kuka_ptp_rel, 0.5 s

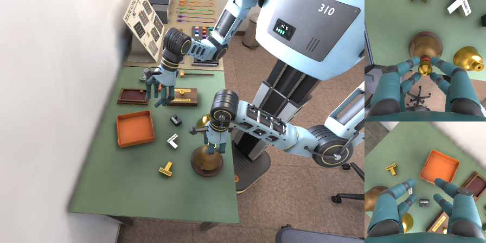R joints 8 13 -9 121 11 -98 102, 493 -214 221, 47 3 -88, 6 -100 0, 35, tips 19 -26 131, 19 25 131, -19 25 131, -19 -25 131. L joints 31 10 -49 97 30 -109 113, 418 35 153, 0 0 -100, -49 -87 -1, 18, tips 19 17 131, 19 -18 131, -19 -17 131, -19 17 131. Torso joints 834. Base. Camera 690 212 749, -34 -45 -83, -81 59 1

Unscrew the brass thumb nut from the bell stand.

R: GRIP(35.7)
L: PTP_REL {A1 9.02, A2 5.82, A3 -10.56, A4 -0.04, A5 11.60, A6 6.10, A7 -53.57}
L: GRIP(17.5)
